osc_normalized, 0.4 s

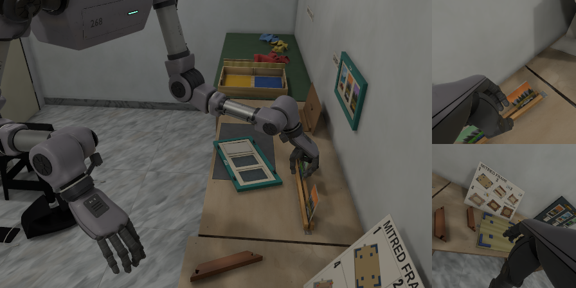R 311 -309 272, 0 0 -100, 100 0 0, 96, tips 15 -12 123, 26 105 124, 5 106 125, -16 106 122, -40 102 103. L 507 295 159, -13 -7 -99, -90 -40 15, 22, tips 15 -28 124, 22 -66 125, 5 -65 125, -11 -40 66, -27 -38 60. Base. Camera 759 -654 849, -44 73 -53, 86 52 0

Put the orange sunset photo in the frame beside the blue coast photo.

[0.000, 0.000, 0.000, 0.000, 0.000, 0.000, -1.00, 0.000, 0.000, 0.000, 0.000, 0.000, 0.000, 0.000, 0.000, 0.000, 0.000, 0.000, 0.000, 0.000, 0.000, 0.000, 0.309, -0.089, -0.002, -0.020, 0.030, -0.049, 0.54, 0.000, 0.000, 0.000, 0.000, 0.000, 0.000, 0.000, 0.000, 0.000, 0.000, 0.000, 0.000, 0.000, 0.000, 0.000, 0.000, 0.000, 0.000]
